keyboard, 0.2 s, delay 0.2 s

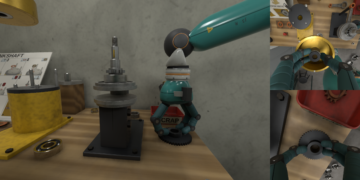R 108 163 305, 0 100 1, 95 0 32, 33, tips 0 -27 130, 12 22 131, -12 24 131. L -233 -132 219, 0 100 1, 99 0 -13, 22, tips 0 21 144, 12 -18 146, -12 -18 146. Base. Head -5 8. Camera 171, 0 14 99, 100 0 0

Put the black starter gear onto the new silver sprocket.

R> r9 x17 index 0 -1 -1 middle 0 -2 -1 L> x14
